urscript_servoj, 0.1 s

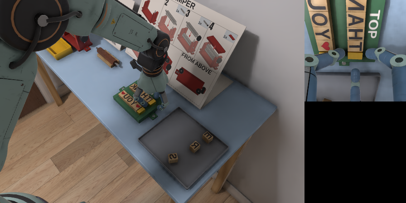R joints -6 29 99 -1 43 36, 492 55 38, 0 0 -100, 87 -49 0, 41, tips 0 -29 146, 25 15 146, -24 14 146. Torso joints 250. Base. Camera 158 -330 687, 40 47 -79, 74 -67 -3
servoj([-0.1079, 0.5070, 1.7201, -0.0239, 0.7554, 0.6357])
rq_move(181)
set_thumb([0.000, -0.029, 0.146])
set_index([0.025, 0.015, 0.146])
set_middle([-0.024, 0.014, 0.146])
set_torso([0.250])
set_base([0.000, 0.000, 0.0000])

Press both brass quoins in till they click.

servoj([-0.1073, 0.4845, 1.7222, -0.0232, 0.7757, 0.6495])
rq_move(179)
set_middle([-0.025, 0.014, 0.147])
